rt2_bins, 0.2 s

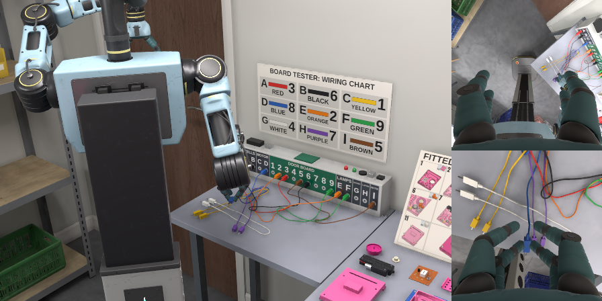R 212 -299 93, 0 -1 -100, -43 -90 1, 20, tips 18 -18 131, 19 18 131, -19 11 131, -19 -10 131. L 410 -30 530, 0 0 -100, 0 -100 0, 112, tips 19 66 131, 19 -66 131, -19 -66 131, -19 66 131. Base. Camera -1314 -152 936, 91 -8 -40, -11 -99 -5

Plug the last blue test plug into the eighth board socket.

0 133 108 128 130 128 182 209 128 128 128 128 128 128 128 128 128 128 128 128 128 127 128 128 128 128 0 128 128 128 128 128 128 128 128 128 128 128 128 128 128 128
